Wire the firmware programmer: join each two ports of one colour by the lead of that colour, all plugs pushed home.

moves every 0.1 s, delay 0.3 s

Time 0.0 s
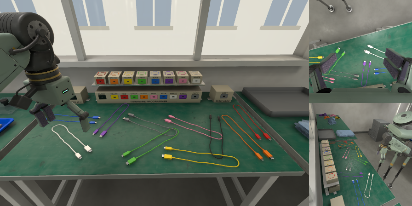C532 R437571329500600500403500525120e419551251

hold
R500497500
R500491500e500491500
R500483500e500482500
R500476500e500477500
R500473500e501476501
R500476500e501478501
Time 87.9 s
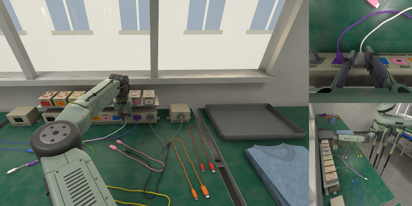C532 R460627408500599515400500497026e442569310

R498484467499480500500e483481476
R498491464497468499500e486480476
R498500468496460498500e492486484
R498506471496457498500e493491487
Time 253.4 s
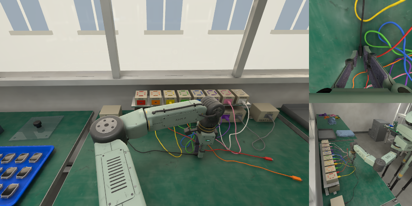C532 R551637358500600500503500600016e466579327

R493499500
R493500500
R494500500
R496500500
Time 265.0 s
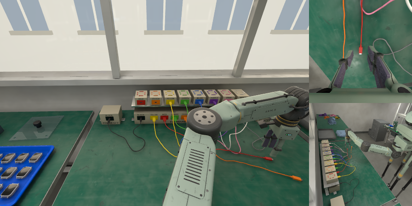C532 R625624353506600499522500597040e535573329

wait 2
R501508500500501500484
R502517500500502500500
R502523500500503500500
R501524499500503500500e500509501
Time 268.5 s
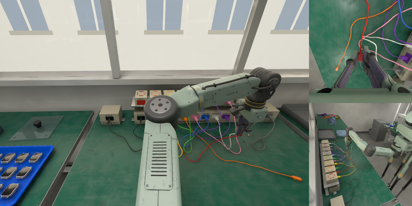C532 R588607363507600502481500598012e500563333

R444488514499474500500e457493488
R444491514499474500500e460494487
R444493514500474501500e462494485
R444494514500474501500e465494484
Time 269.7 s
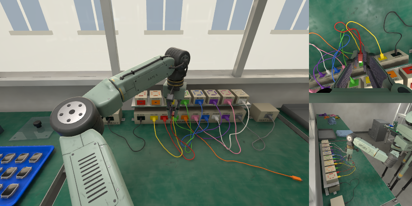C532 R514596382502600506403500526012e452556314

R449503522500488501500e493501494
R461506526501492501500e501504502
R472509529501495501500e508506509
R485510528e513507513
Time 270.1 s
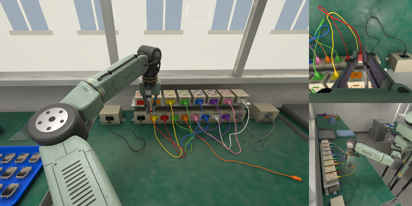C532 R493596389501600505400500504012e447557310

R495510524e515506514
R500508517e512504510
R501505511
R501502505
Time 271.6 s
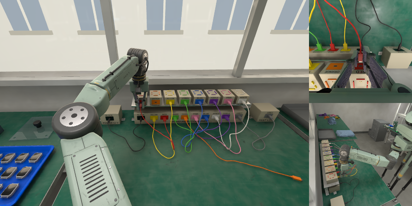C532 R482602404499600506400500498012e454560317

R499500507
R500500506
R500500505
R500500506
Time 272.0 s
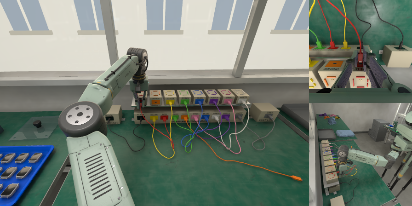C532 R482602407500600506400501498012e456561319

R500500507
R500500507
hold
hold
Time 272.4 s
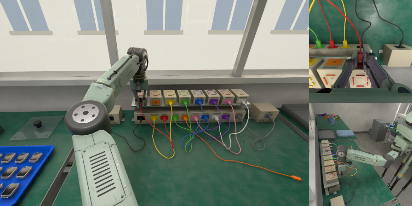C532 R482602409500600505400500498012e459561321

R500500507
R500500509
R501500510
R501500509
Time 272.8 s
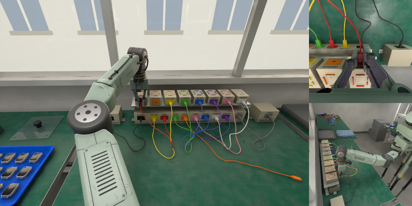C532 R482602409500600504400500498012e460561322

R500500509
hold
hold
R501500504
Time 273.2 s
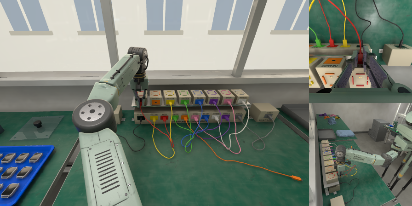C532 R482602410500600503400500498012e462561323

R501500499
hold
R501500499
hold
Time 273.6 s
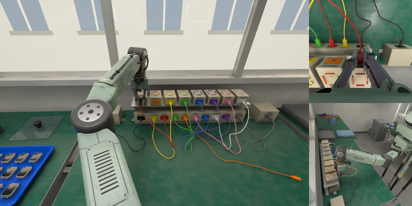C532 R482602409500600506400500498012e460561321

hold
R501499499500500500510
hold
hold
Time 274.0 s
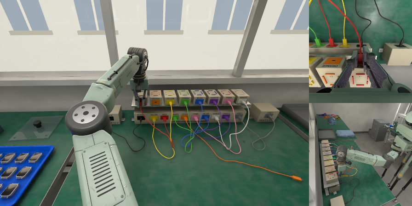C532 R482602409500600507400500498012e459561320

hold
hold
hold
hold
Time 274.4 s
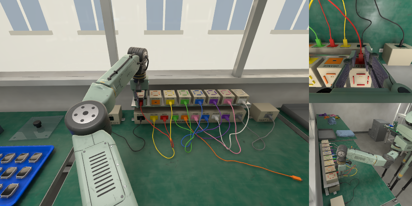C532 R482601409500600507400500498022e459561320

hold
R501493497
R505486492500501500518
R519483484500502500500e495488493
R534486478499504500500e496488493
R546491474499508500500e497492495
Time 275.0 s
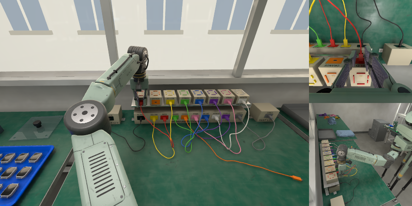C532 R483599408500600507400500498022e459561320

R552497473500511500500e500497499
R554499474500514500500e504497501
R554500474499516499500e508499505
R556501473499519499500e511501507
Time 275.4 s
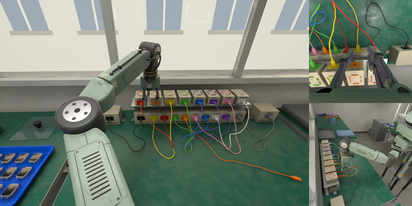C532 R499595398500600507400500507040e457557318

R555504474499521500500e515501509
R553506475499522500500e516503510
R553507475500523499500e518506512
R553510475500524499500e520507512
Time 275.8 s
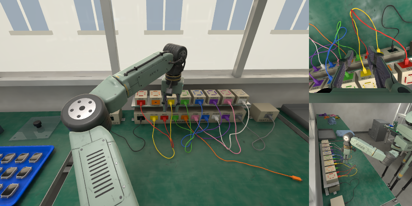C532 R522595387502600506405500532040e460556319

R553512475499525499500e524507513
R551514476499525500500e526508513
R550515476500525500500e528509513
R551515476500525499500e530509512
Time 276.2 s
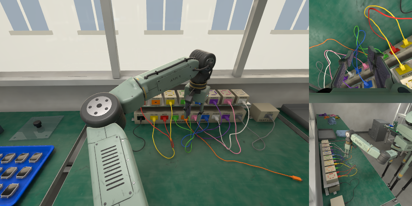C532 R548599374504600505426500567040e471558325

R551515476500526499500e532509511
R551515476500526499500e534509510
R550515476500524500500e538509509
R552515475500524500500e541510507
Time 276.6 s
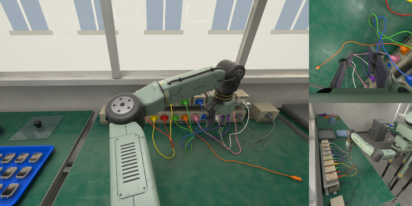C532 R568605365506600503452500588040e480561329

R552514476500523499500e543509505
R552514476500522499500e543508502
R551514476500521500500e545508499
R552514475500519500500e548508496
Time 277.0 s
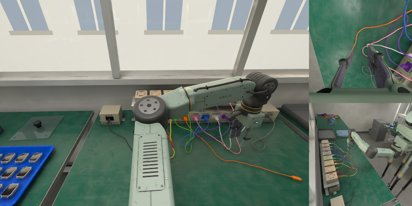C532 R593612353506600500492500600040e502566334

R552513475500517499500e548509494
R551513476500515499500e547507490
R548513477501512499500
R541510480501509499500
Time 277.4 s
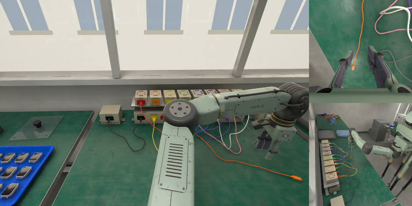C532 R613618343505600498519501598040e518568333

R533508484500506499500
R522506490500503499500
R514504494
R506501498
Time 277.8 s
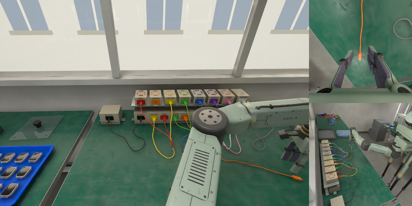C532 R633622333506600497536501593040e538571328

hold
hold
hold
hold
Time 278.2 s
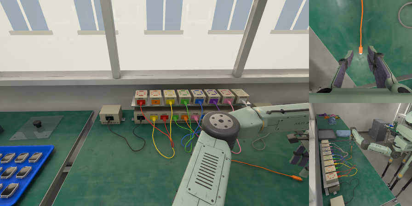C532 R638624331506600497537500593040e545573325

R501508500500500500483
R502516500500501500500e502504500
R502523500
R501524500
R501521500
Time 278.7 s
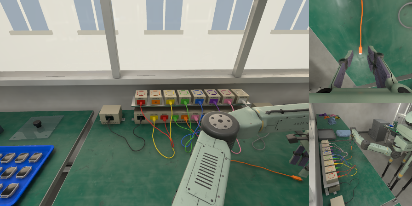C532 R638625331506600497537500593039e545574325

R500514500
R500508499
R500504500
hold
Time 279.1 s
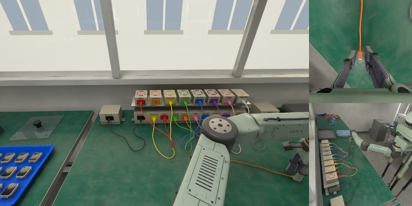C532 R639635331506600497538500593023e545578325

R500501501500500500477
hold
hold
hold
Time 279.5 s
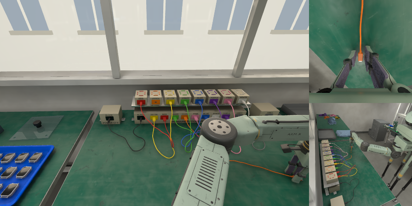C532 R639637331506600497538500593023e545579325

hold
hold
hold
hold
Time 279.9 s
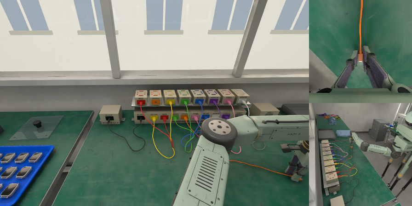C532 R639637331506600497538500593013e545579325

hold
hold
R500492500
R499482500
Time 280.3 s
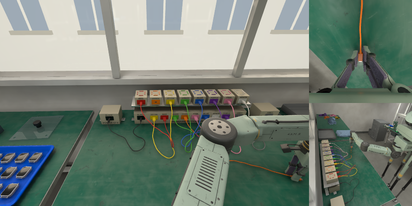C532 R639637331506600497538500593012e545579325

R490469504500497500500e491482503
R479461509500493500500e481477507
R467460515500489500500e469479511
R457466518500486501500e460482512
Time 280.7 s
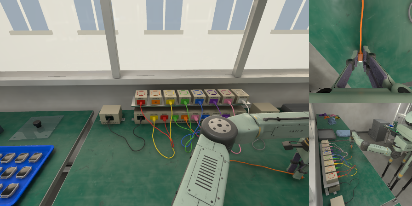C532 R638632331506600497537500593012e545578325

R451471521499482500500e454484512
R450476521499480500500e453486509
R449478522500478501500e454487506
R448480522499477501500e453487503
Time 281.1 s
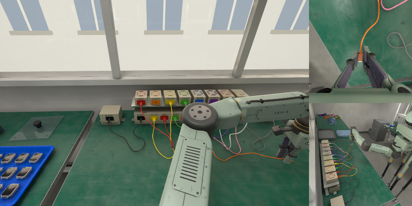C532 R620614339507600499516500599012e526567331

R448482523499475501500
R447486523499474501500
R447490523500473501500e455493496
R447493523500473501500e456492493
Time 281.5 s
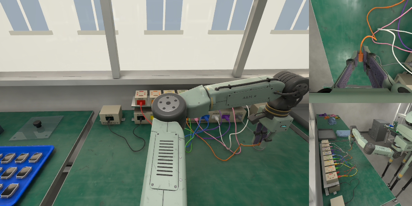C532 R600606348507600501486500599012e510563333

R447495523500473500500e458495492
R447497523500473500500e459496490
R447498523500473501500e461496488
R446498523499472501500e465496487
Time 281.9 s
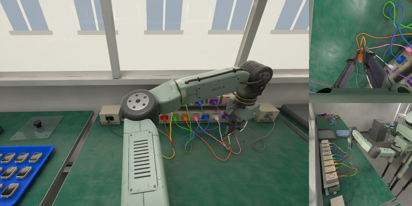C532 R574602359506600504443500582012e486559330

R446497523499473500500e468497487
R445496524500474500500e468497485
R447495524500476501500e474496486
R445494524500477501500e476496486
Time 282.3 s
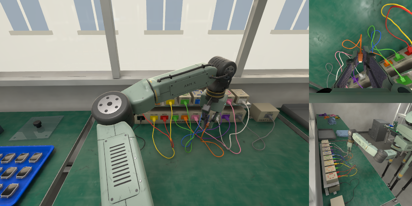C532 R550601369504600505415501552012e469558325

R445494524500479501500e478497486
R445494525501481500500e482496488
R449495527501484500500
R454498530500487501500
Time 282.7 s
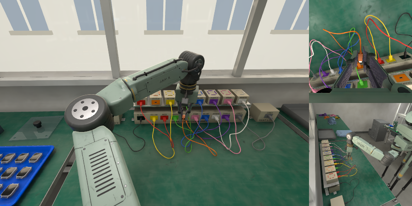C532 R529599379502600506403501524012e461557320

R463503532500491501500
R474507532500495501500e509504507
R486509529e514502509
R496509525
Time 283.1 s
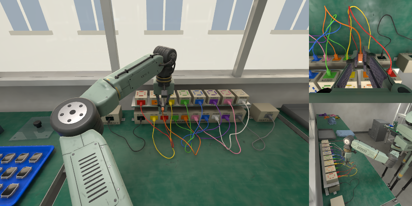C532 R508597391501600506400501501012e455557316

R500508518
R501505511
R502502505
R501501501501500500500
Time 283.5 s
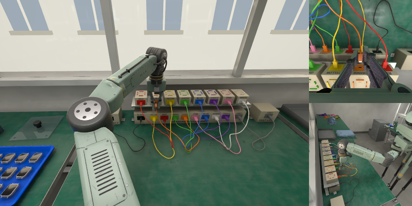C532 R502601403500600505400500498012e462559321

hold
R500500500
hold
hold
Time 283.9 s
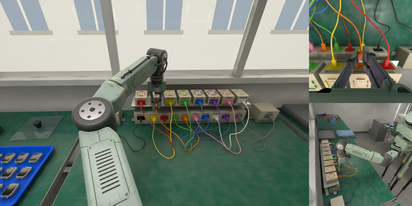C532 R502602405500600507400500498012e463560322

R500500504
R499500508
R499500508
R500500507
R500500506
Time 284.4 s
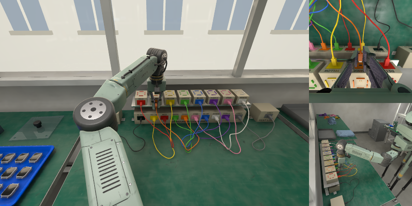C532 R502602406500600506400500498012e463560322

R500500505
R500500506
R500500507
hold
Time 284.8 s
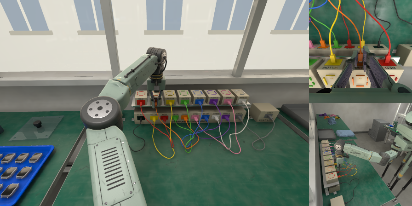C532 R502602409500600506400500498012e466560324

hold
R500500507
R500500509
R500500509
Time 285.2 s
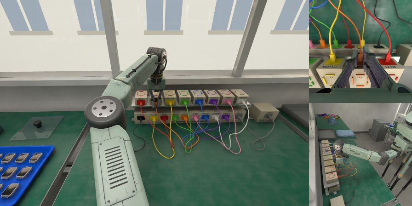C532 R502602410500600505400500498012e468561325

R500501509
hold
hold
R500501504
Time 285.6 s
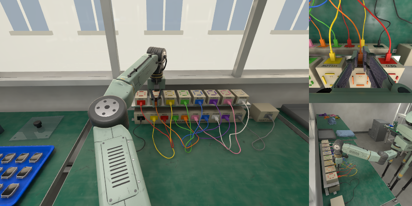C532 R502602411500600504400500498012e470561326

R500501499
hold
R500500499
hold
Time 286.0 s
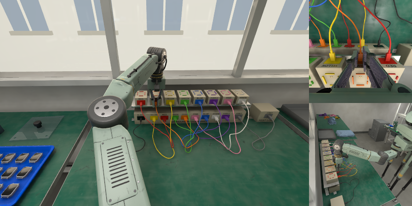C532 R502602410500600505400500498012e470561326

hold
R500500499500500500510
hold
hold
hold
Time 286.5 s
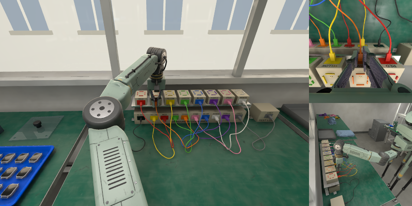C532 R502602410500600507400500498012e467561325

hold
hold
R500492496
R500485490500500500538
R501482474e479486484
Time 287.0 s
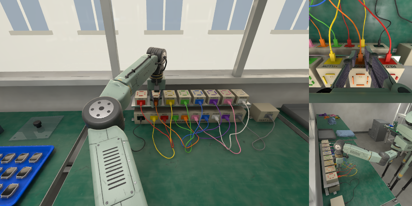C532 R502602410500600507400500498022e467561325

R500484458
R495491447501500500500
R488498444502500500500e452497463
R472504453502500499500e454500460
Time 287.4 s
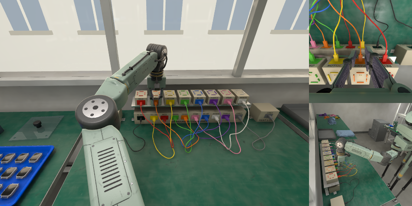C532 R502597404500600507400500498027e463557321

R456507464501501499500e457505458
R446509474501500499500e462511460
R443509481502500500500e467512461
R441509484502500500500e471512460
